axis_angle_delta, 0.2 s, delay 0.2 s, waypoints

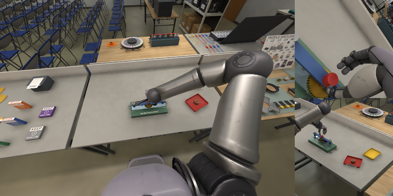R 475 -68 919, 0 0 -100, 100 0 0, 32, tips 13 17 105, 20 62 105, 5 61 105, -8 34 56. Base. Head -8 55. Camera 122 -11 1451, 57 -8 -82, -14 -99 0

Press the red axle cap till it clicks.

position: 0.1 0.0 -1.4; rotation: -0.98 0.18 -0.12 0.5; gripper: 3.2; thumb: 0.0 0.0 0.0; index: 0.0 0.0 0.0; middle: 0.0 0.0 0.0; ring: 0.0 0.0 0.0
base: 0.0 0.0 0.0
head: 1.0 -1.0
